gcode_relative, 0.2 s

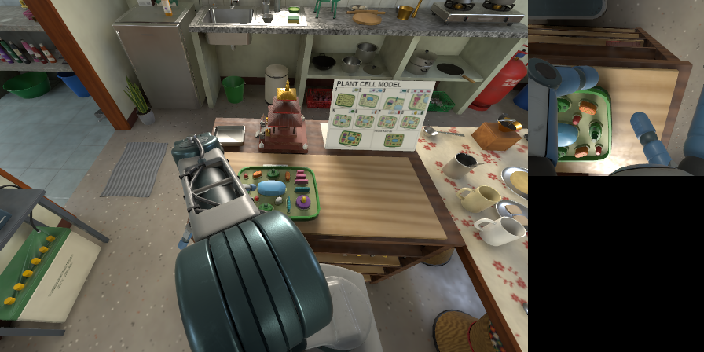R 291 283 182, 1 -1 -100, 71 70 0, 55, tips 0 -37 158, 124 0 138, 0 37 158, -124 0 138. Base. Camera 14 163 742, 60 0 -80, 0 -100 0

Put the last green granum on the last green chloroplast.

G91 G1 X-31.4 Y38.1 Z-0.1 A0.1 B-0.1 C3.9 S55.3
